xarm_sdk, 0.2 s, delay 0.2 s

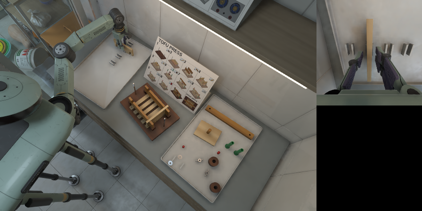R 840 84 70, 0 0 -100, -100 9 0, 34. Base. Camera 138 -581 1212, 34 19 -92, 49 -87 1
arm.set_servo_cartesian([840.4, 83.7, 69.6, 179.9, -0.3, -95.0])
arm.set_gripper_position(238)
base.move(0.0, 0.0, 0.0)

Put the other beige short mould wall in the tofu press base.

arm.set_servo_cartesian([840.8, 82.9, 69.5, 180.3, 0.0, -95.0])
arm.set_gripper_position(47)
